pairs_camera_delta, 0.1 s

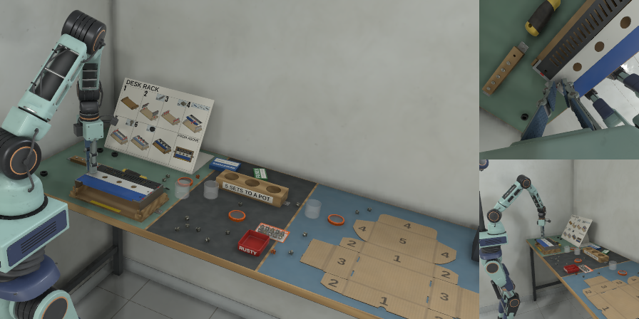R -517 24 1775, -9 89 45, 57 41 -71, 17. Base. Camera 962, 9 -89 -45

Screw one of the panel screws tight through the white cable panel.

position x=+0 y=+1 z=+0 rotation rx=+2.4 ry=-23.5 rz=-12.0 | base forward=+0 left=+0 turn_left=+0.0
